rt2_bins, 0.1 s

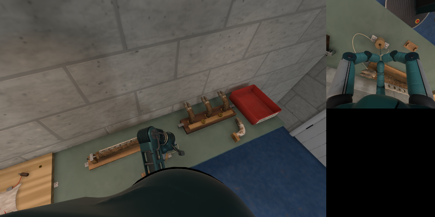R 365 96 113, 1 0 -100, -64 77 0, 6, tips 0 -11 137, 10 6 137, -10 6 137. Base. Head 17 54. Camera 100 22 860, 56 17 -81, 30 -96 0

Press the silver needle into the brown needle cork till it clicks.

0 128 128 126 128 128 128 255 128 129 128 127 128 128 130 127 128 128 128 128 128 128
